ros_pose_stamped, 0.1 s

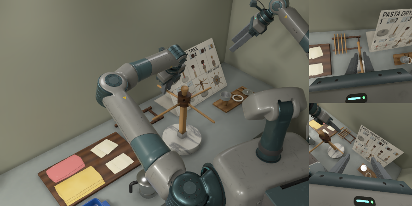R 733 -310 415, 37 49 -79, 80 -60 0, 85. L 731 31 250, 42 -2 -91, 33 -93 17, 21. Base. Camera -448 525 1156, 74 -27 -61, -35 -94 -1
right_pose: {position: {x: 0.7335, y: -0.3099, z: 0.4150}, orientation: {x: -0.848, y: -0.421, z: -0.289, w: 0.146}}
right_gripper: {position: 0.0845}
left_pose: {position: {x: 0.7312, y: 0.0306, z: 0.2499}, orientation: {x: 0.959, y: 0.185, z: 0.208, w: 0.049}}
left_gripper: {position: 0.0206}
base: {forward: 0.0000, left: 0.0000, turn_left: 0.000}

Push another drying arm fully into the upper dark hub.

right_pose: {position: {x: 0.7336, y: -0.3099, z: 0.4149}, orientation: {x: -0.848, y: -0.421, z: -0.288, w: 0.145}}
left_pose: {position: {x: 0.7279, y: 0.0313, z: 0.2662}, orientation: {x: 0.959, y: 0.185, z: 0.208, w: 0.049}}
base: {forward: 0.0000, left: -0.0001, turn_left: 0.000}
